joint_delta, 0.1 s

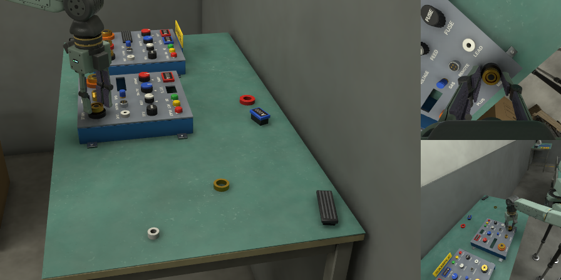R joints -90 111 81 134 68 81 -156, 541 105 86, 0 0 -100, -93 -37 0, 41. Torso joints 618. Base. Camera 220 -1000 664, 43 74 -52, 87 -50 1

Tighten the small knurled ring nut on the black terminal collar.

R501503503500500496485500 B500500500
